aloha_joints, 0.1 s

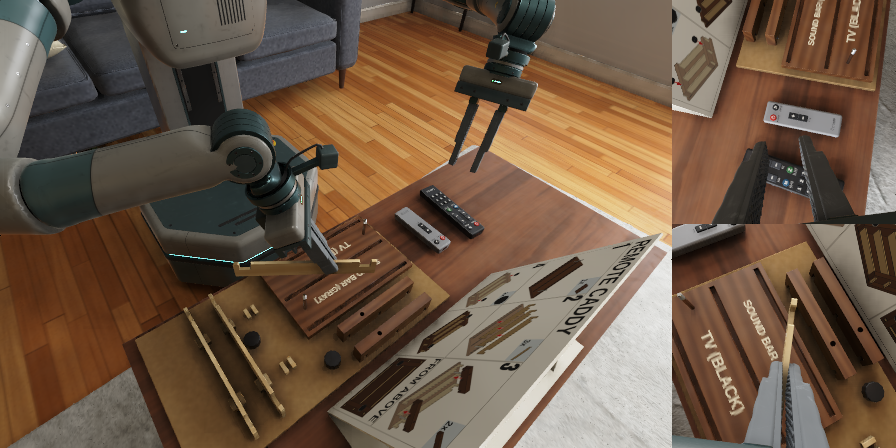R joints 64 35 -71 107 -114 75 11, 631 -79 528, 24 34 -91, 82 -57 0, 5. L joints 72 55 -71 103 -89 73 -26, 632 257 592, 15 -40 -91, -94 -35 -1, 32. Torso joints 358. Camera 915 -307 1014, -52 44 -73, 62 79 3
[1.255, 0.964, -1.241, 1.789, -1.553, 1.272, -0.450, 0.25, 1.124, 0.615, -1.242, 1.865, -1.992, 1.306, 0.197, 0.04, 0.358]

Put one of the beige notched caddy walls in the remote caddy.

[1.255, 0.964, -1.241, 1.789, -1.553, 1.272, -0.449, 0.25, 1.144, 0.570, -1.259, 1.825, -1.901, 1.295, -0.017, 0.00, 0.358]
